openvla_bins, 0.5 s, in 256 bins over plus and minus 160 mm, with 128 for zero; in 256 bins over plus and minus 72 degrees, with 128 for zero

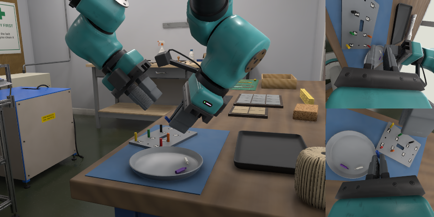R 35 29 580, -53 72 45, 2 -51 86, 5. L -28 -22 628, 70 71 8, 65 -57 -50, 22. Camera 224, -2 -98 -22

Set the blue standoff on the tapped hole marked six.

134 127 131 93 174 166 0 141 130 119 128 128 128 59
